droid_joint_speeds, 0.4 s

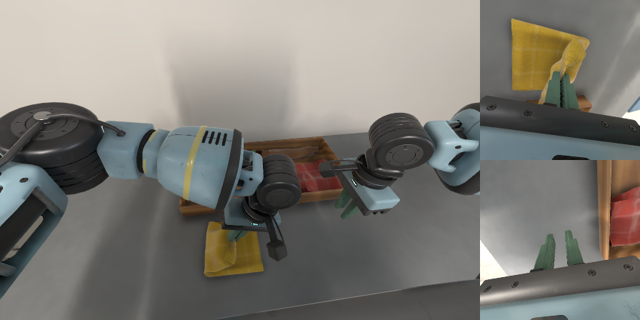R joints 125 67 -106 132 92 -84 -26, 361 -285 121, 0 1 -100, 100 0 0, 18. L joints 116 -3 -104 99 97 -97 -79, 347 -17 79, -1 37 -93, 0 93 37, 3. Torso joints 453. Base. Head -7 45. Camera 167 -10 511, 71 -9 -70, -12 -99 0

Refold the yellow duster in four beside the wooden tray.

[0.00, 0.00, 0.00, 0.00, 0.00, 0.00, 0.00, 0.84, -0.08, -0.25, -0.08, -0.29, -0.01, -0.07, -0.05, 0.96, 0.000, 0.000, 0.000, 0.000, 0.00, 0.00]
